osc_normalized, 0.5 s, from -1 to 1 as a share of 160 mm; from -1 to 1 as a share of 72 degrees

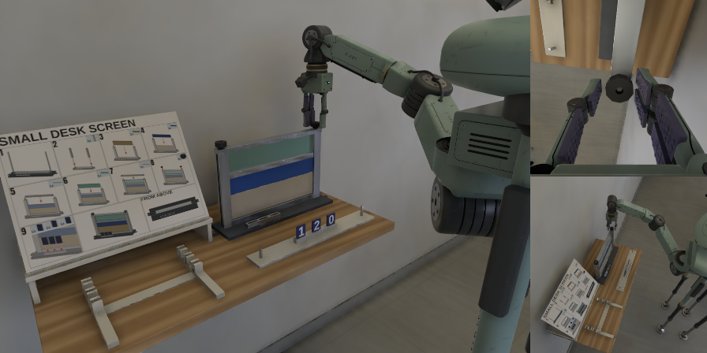R 796 -170 1068, 0 0 -100, 99 12 0, 41. Base. Camera -51 633 1310, 77 -54 -34, -59 -81 -3

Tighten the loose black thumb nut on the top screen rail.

[0.000, 0.000, 0.000, 0.002, -0.001, 0.770, 0.32, 0.000, 0.000, 0.000]
